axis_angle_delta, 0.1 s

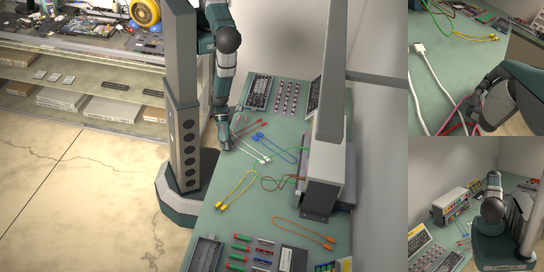R 20 -379 1, 26 -17 -95, -55 -84 0, 0, tips 18 40 106, 20 49 107, 7 45 63. Base. Camera -495 -1496 1255, 24 68 -69, 95 -33 0

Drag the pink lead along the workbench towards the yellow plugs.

position: -1.0 -1.9 0.3; rotation: 0.45 0.83 0.34 1.7; gripper: 0.1; thumb: 0.2 1.6 -1.0; index: 0.3 -1.4 -1.1; middle: 0.0 0.0 0.0
base: 0.0 0.0 0.0
